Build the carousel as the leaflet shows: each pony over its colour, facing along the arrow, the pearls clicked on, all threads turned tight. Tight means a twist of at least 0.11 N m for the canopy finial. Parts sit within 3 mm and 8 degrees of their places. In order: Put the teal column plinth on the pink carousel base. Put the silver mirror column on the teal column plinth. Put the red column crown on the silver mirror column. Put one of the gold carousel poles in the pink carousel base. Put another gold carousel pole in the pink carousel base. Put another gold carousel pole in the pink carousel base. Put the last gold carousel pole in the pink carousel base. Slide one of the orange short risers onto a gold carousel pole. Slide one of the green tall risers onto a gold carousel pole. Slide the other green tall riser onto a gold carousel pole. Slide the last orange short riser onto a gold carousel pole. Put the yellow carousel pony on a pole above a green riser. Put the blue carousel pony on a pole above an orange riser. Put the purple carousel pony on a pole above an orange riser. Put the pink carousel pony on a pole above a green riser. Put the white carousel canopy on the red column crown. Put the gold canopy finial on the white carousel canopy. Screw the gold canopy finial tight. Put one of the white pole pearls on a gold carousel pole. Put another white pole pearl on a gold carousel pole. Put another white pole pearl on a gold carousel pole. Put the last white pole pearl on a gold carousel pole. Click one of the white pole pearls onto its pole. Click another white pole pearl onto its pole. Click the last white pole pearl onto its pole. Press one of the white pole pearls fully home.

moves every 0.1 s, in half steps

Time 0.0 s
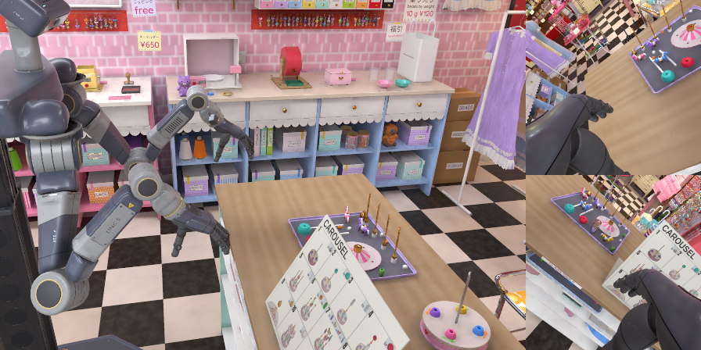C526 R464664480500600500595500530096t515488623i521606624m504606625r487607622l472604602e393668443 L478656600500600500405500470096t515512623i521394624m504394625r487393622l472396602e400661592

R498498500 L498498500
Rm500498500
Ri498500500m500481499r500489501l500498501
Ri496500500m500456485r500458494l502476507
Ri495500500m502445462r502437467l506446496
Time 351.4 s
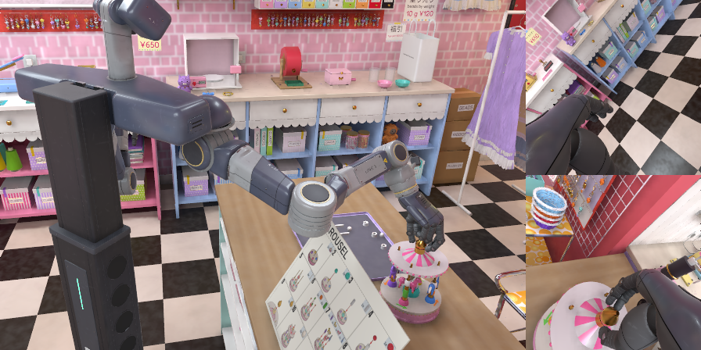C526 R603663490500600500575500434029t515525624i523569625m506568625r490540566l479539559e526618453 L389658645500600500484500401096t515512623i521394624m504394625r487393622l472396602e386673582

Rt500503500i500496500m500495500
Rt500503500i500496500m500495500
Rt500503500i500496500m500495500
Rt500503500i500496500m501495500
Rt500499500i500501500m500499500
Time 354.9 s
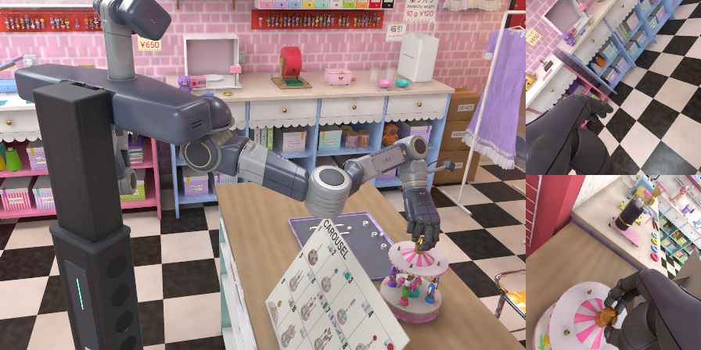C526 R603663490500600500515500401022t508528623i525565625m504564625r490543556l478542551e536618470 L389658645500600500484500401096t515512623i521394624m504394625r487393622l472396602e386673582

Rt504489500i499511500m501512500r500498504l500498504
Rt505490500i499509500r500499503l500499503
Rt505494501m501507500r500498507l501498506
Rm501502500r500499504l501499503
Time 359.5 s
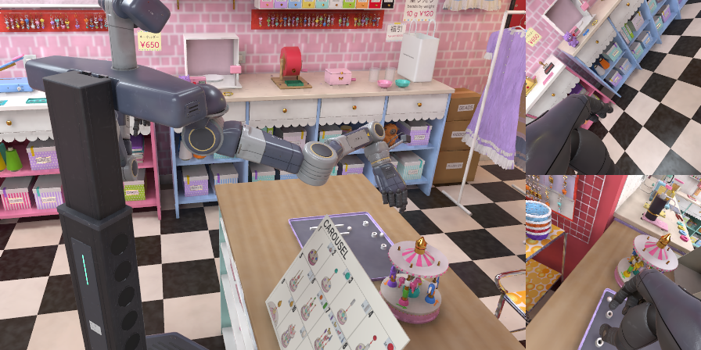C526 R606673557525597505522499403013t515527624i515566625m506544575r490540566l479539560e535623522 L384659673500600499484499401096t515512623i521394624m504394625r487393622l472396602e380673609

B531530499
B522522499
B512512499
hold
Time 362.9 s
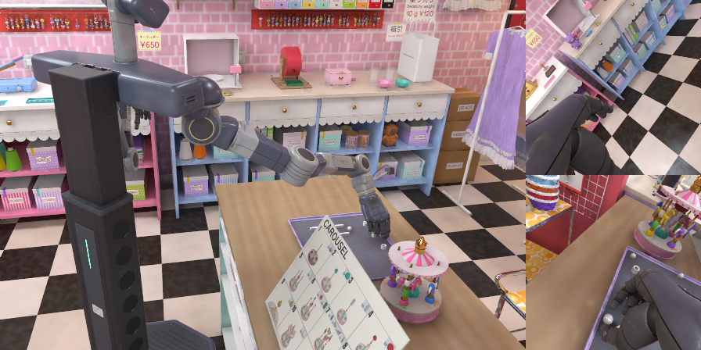C526 R603708568525597505522500402013t515527624i515566625m506544575r490540566l479539560e526637544 L382658686500600500484500401096t515512623i521394624m504394625r487393622l472396602e377673623

R498504498
hold
hold
Rt500504500i500497500
Rt500505500i500496500
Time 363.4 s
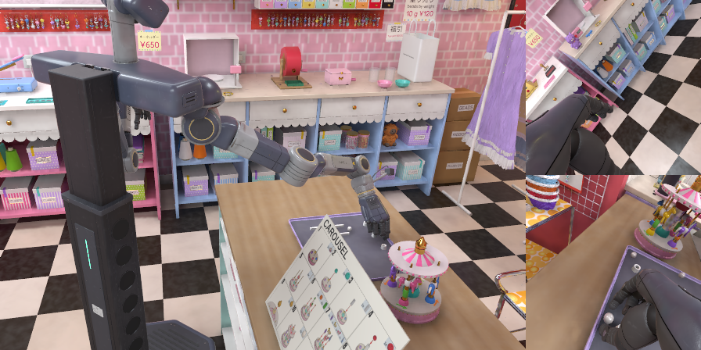C526 R603708568525597506522500402012t515528624i515565625m506544575r490540566l479539560e526637544 L381658686500600500484500401096t515512623i521394624m504394625r487393622l472396602e377673623

Rt500505500i500496500
R498502498t500505500i501496500
Rt500505500i501496500
Rt499505500i500496500
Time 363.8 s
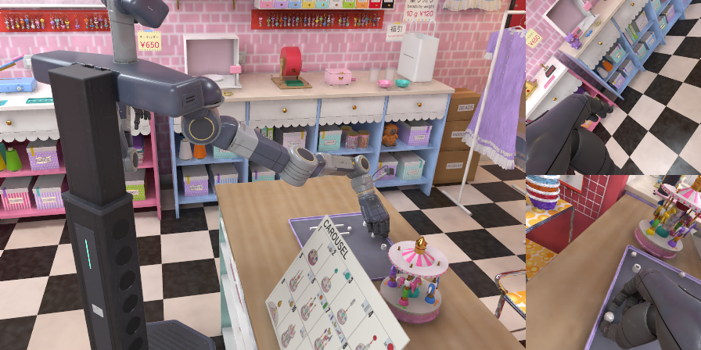C526 R603708569525597506522500402005t516532625i516560625m506544574r490540566l479539560e526637544 L381658686500600500484500401096t515512623i521394624m504394625r487393622l472396602e377673623

Rt499506499i500496500
Rt500504498i500498499m500500499r500500499l500500499
Rt500505498i501497498m500500497r500500498l500500498
Rt500504499r500500497l500500497
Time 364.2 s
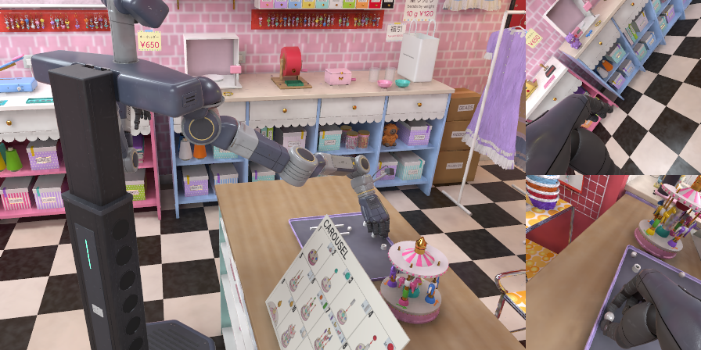C526 R603708569525597506522500402003t516533624i516559625m506544573r490540565l479539559e526637544 L381658686500600500484500401096t515512623i521394624m504394625r487393622l472396602e377673623

Ri500497499m500500497r500500497
Rm500500498l501501498
hold
R497498496
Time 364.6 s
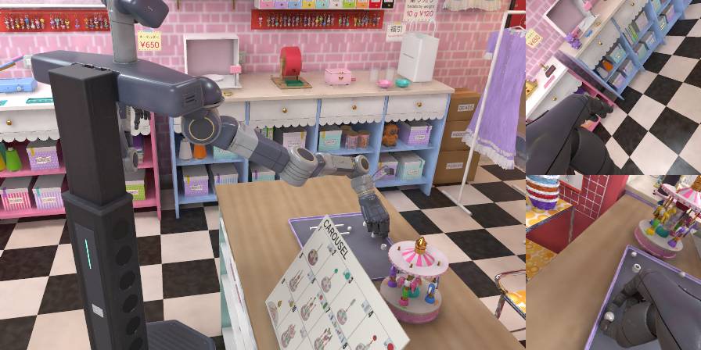C526 R603708569525597506522500402003t516534625i516559625m506544570r490540562l479540556e526637544 L381658686500600500484500401096t515512623i521394624m504394625r487393622l472396602e377673623

R497484496
R499464496
R496444486500502500500
R492436473500504500500e510478456
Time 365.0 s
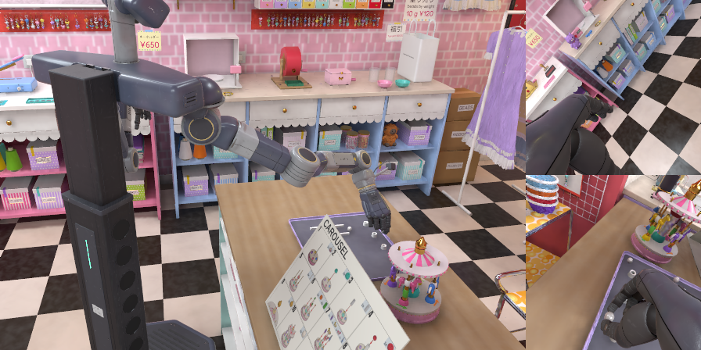C526 R603702567525597505521500402003t516534625i516559625m506544570r490540562l479540556e527636540 L382658686500600500484500401096t515512623i521394624m504394625r487393622l472396602e377673623

R491430455500506500500e508476442
R489428439500508500500e503480435
R486432427500510500500e496482430
R484438419500510500500e492482430
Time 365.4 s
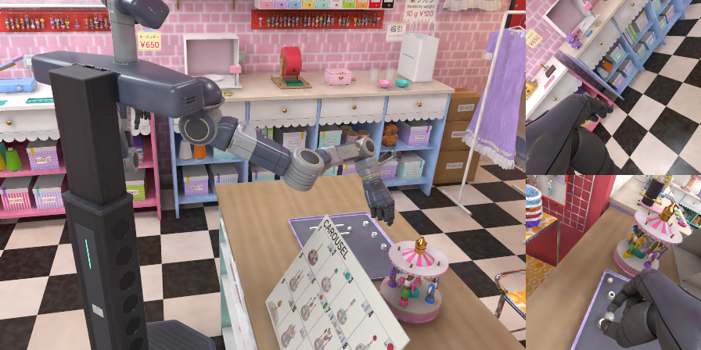C526 R601687555526597504515500401003t516534625i516559625m506544570r490540562l479540556e528631525 L382658686500600500484500401096t515512623i521394624m504394625r487393622l472396602e377673624

R484442415500510500500e488482433
R484446413500512500500e485482437
R485448411500512500500e484482442
R483452409500512500500e480484442
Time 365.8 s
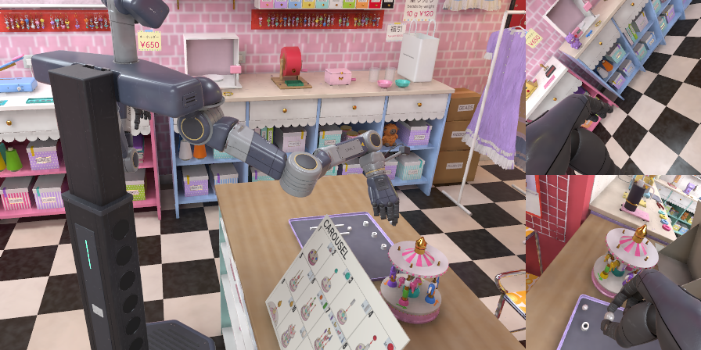C526 R598674535526596502507500400003t516534625i516559625m506544570r490540562l479540556e525627510 L382658686500600500484500401096t515512623i521394624m504394625r487393622l472396602e377673623

R483456408500512500500e476488445
R483460408500512500500e477484449
R483466409500512502500
R484472413500512500500
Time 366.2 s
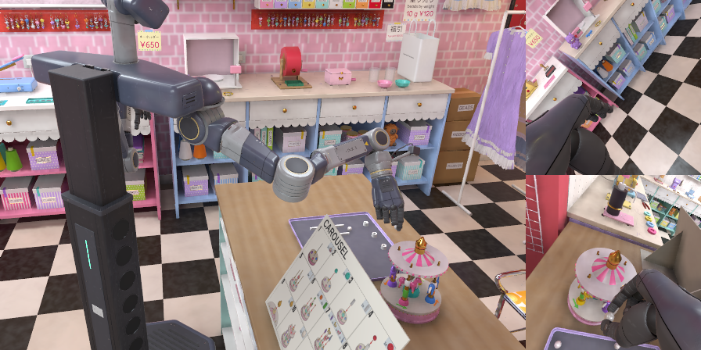C526 R595666515526597500498500400003t516534625i516559625m506544570r490540562l479540556e519624497 L382658686500600500484500401096t515512623i521394624m504394625r487393622l472396602e377673624

R485482423498512500500
R487490435498510500500
R489504451500506500500e485496480
R493514467500504500500
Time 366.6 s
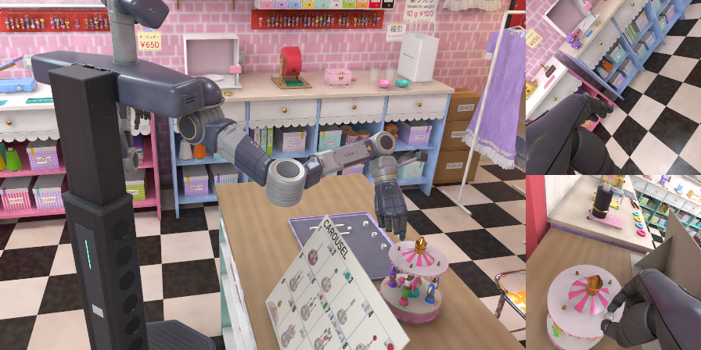C526 R593664500525597498491500400003t516534625i516559625m506544570r490540562l479540556e514623491 L382658686500600500484500401096t515512623i521394624m504394625r487393622l472396602e377673624

R495510482
hold
hold
hold
hold
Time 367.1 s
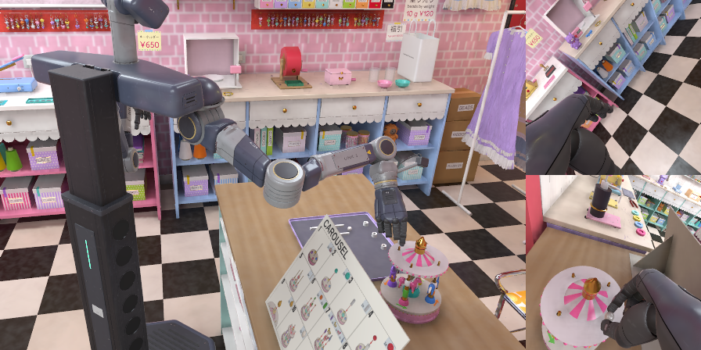C526 R592666498525597497490500401003t516534625i516559625m506544570r490540562l479540556e513624490 L382658686500600500484500401096t515512623i521394624m504394625r487393622l472396602e377673624

R498502500
R498506500
R496506501
R496504499
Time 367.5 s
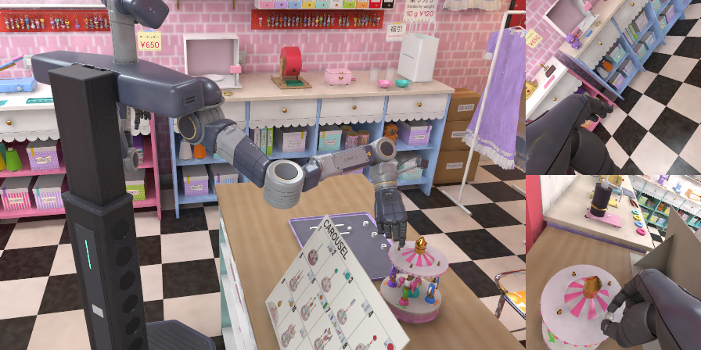C526 R592667498525597497490500401003t516534625i516559625m506544570r490540562l479540556e513624490 L382658686500600500484500401096t515512623i521394624m504394625r487393622l472396602e377673624

R498504498t499504499m500500499r500501499
R498506498
R498506500
R498504500
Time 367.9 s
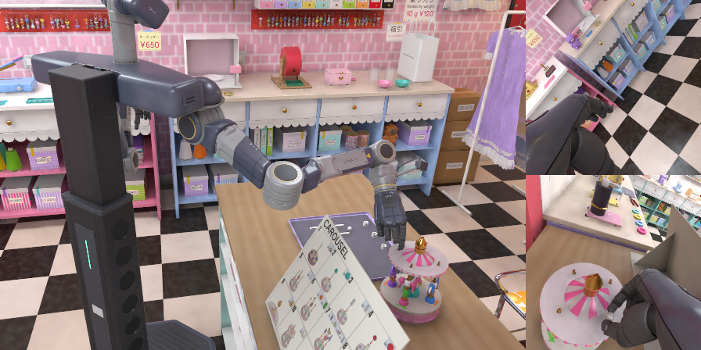C526 R592669498525597497490500401003t515534625i516560625m506544570r490541562l479540556e513625491 L382658686500600500484500401096t515512623i521394624m504394625r487393622l472396602e377673624

R498504500
R496504499
R496502499
hold
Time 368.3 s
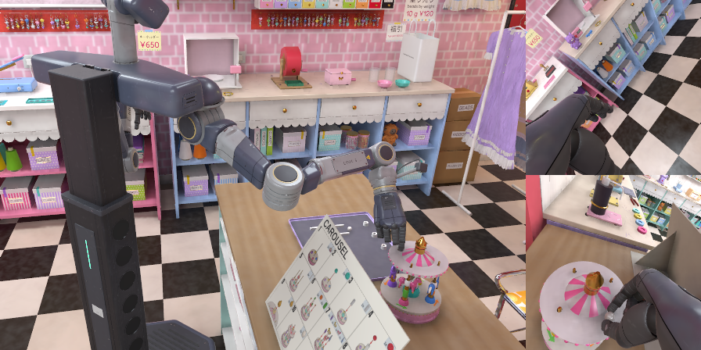C526 R592670498525597497490500401003t515534625i516560625m506544570r490541562l479540556e513626491 L382658686500600500484500401096t515512623i521394624m504394625r487393622l472396602e377673624

hold
Rt500502500i500499500
Rt499500500i500499500
Rt500498500i500501500
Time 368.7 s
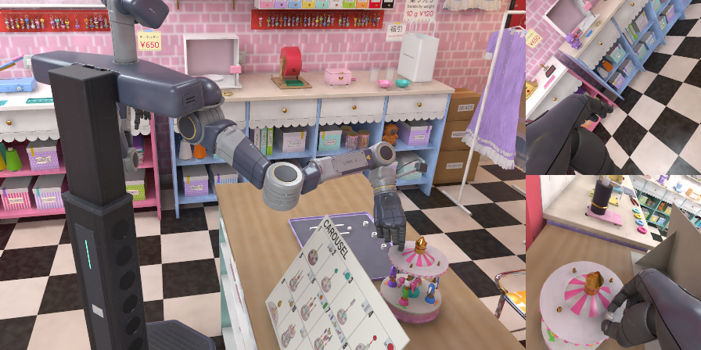C526 R592670498525597497490500401004t514534625i516560625m506544570r490541562l479540556e513626491 L382658686500600500484500401096t515512623i521394624m504394625r487393622l472396602e377673624

Rt500497500i500503500
Rt500496500i499504500
Rt500494500i499506500m500500501r500500501l500500501
Rm500500502r500500502l500500502
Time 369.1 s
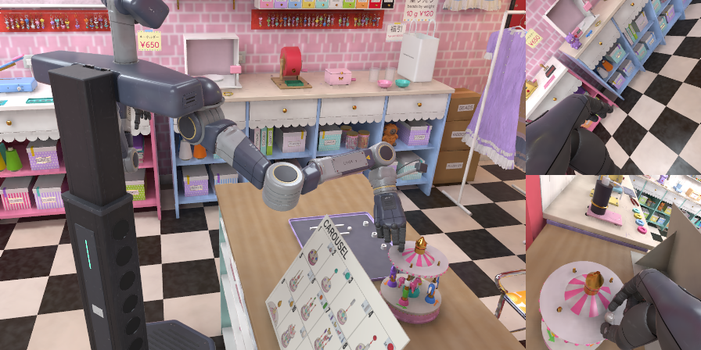C526 R592670498525597497490500401010t514529625i515564625m506544570r490541562l479540556e513626491 L382658686500600500484500401096t515512623i521394624m504394625r487393622l472396602e377673624

Rm500500502r500499503l500499502
Ri500502500m500500502r500500502l500499502
Rm500500502r500500502
R498490502500498500500l500500501
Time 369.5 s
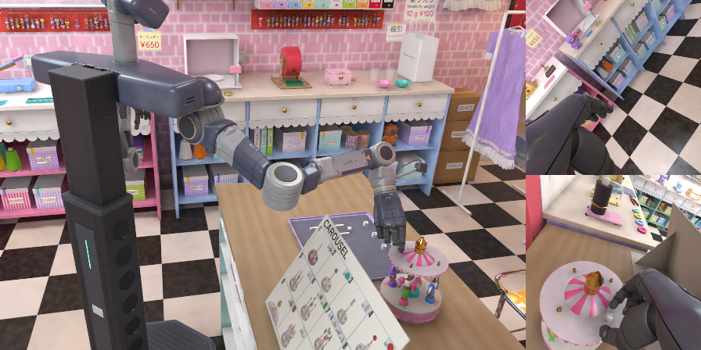C526 R592670498525597497490500401015t514526625i515567625m507544573r491541565l479539559e513626491 L382658686500600500484500401096t515512623i521394624m504394625r487393622l472396602e377673624

R503474506500494502500m500500502
R510462515501486504500
R518458526501476506500
R523464535499468508500
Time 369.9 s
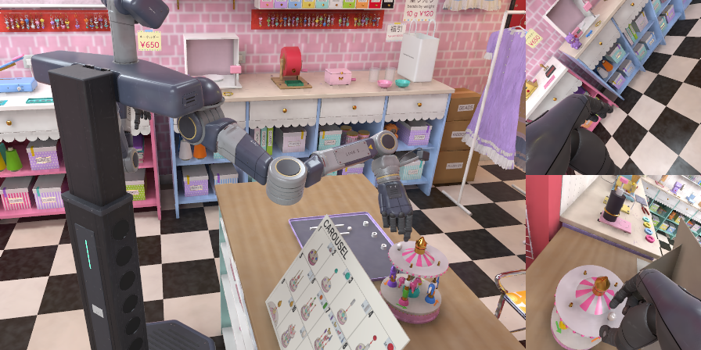C526 R596662502522598501504500400015t514526625i515568625m507544574r491541566l479539559e515622491 L382658686500600500484500401096t515512623i521394624m504394625r487393622l472396602e377673624

R526474539499466510500e518470512
R526486539499466510500
R525494537497464510500
R526504539497464510500
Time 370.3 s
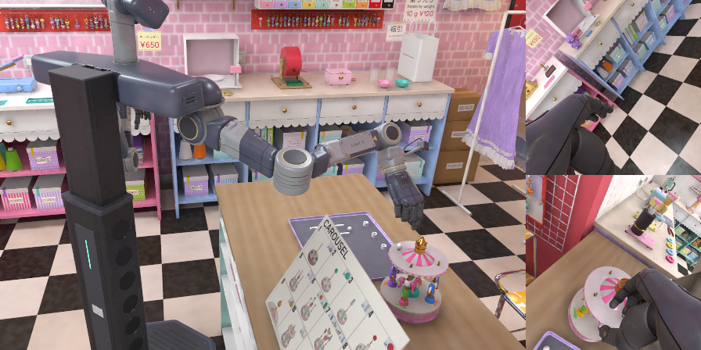C526 R602660511512599504531500405015t514526625i515568625m507544574r491541566l479539559e519617495 L382658686500600500484500401096t515512623i521394624m504394625r487393622l472396602e377673624

R526514541497464510500
R526528539495464509500
R526544539495464509500
R523564537495468507500e512518527
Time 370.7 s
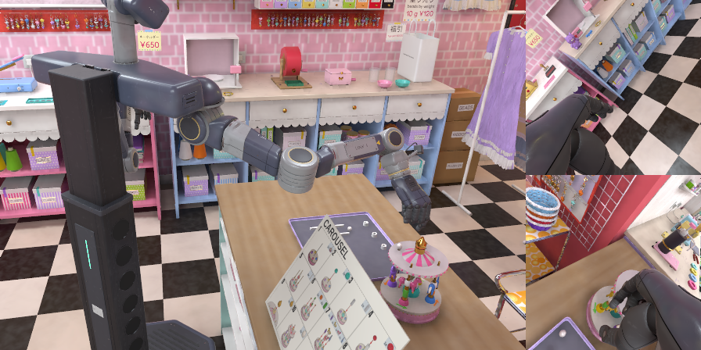C526 R608668520503600502556500417015t514526625i515568625m507544574r491541566l479539559e522619500 L382658686500600500484500401096t515512623i521394624m504394625r487393622l472396602e377673624

R519582532497472505500e510528527
R514592524497478505500e506538529
R508592515498486502500e504538528
R503584508498492500500
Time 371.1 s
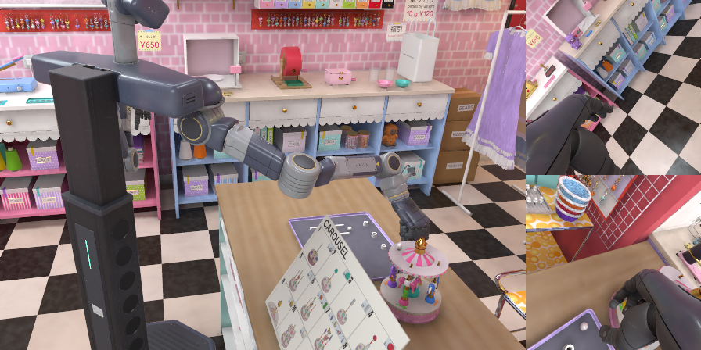C526 R611689525500600500567500426015t514526625i515568625m507544574r491541566l479539559e524626506 L382658686500600500484500401096t515512623i521394624m504394625r487393622l472396602e377673624

R499574504
R498562502
R498550498
R498532498
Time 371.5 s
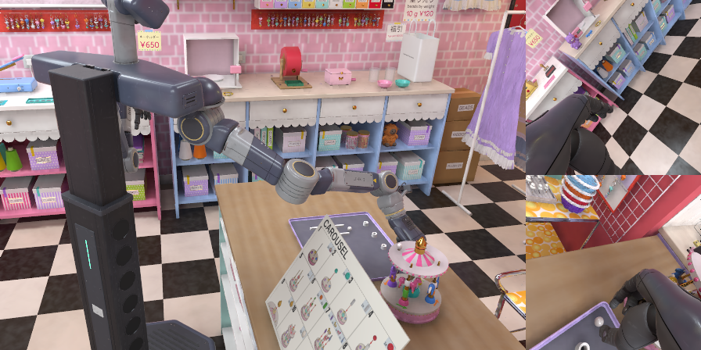C526 R611702525500600500568500426015t514526625i515568625m507544574r491541566l479539559e523632511 L382658686500600500484500401096t515512623i521394624m504394625r487393622l472396602e377673624

hold
hold
hold
hold
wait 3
